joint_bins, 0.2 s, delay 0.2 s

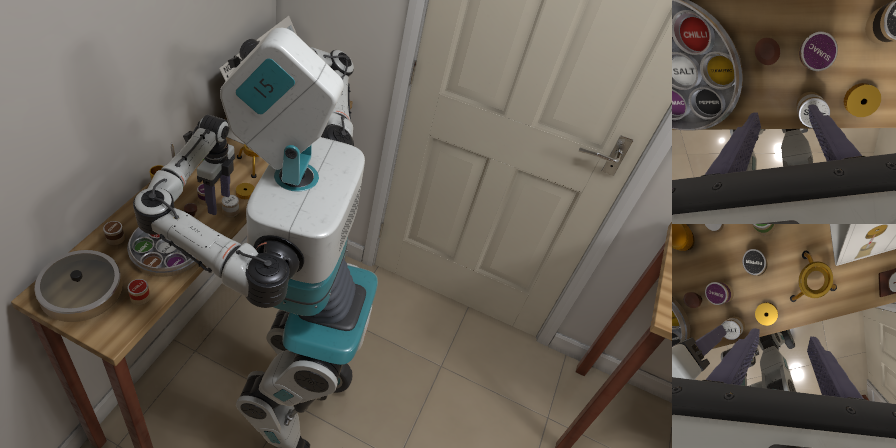R joints 118 76 -83 126 -63 113 -89, 300 -320 209, 0 0 -100, -57 -82 0, 70. L joints 93 -12 -86 83 93 -94 92, 342 -141 80, 0 1 -100, -6 -100 -1, 70. Torso joints 334. Base. Camera -236 985 1305, 14 -68 -72, -95 -28 9

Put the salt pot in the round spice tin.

133 123 133 120 134 136 129 140 129 125 128 128 126 128 120 139 128 128 128 128
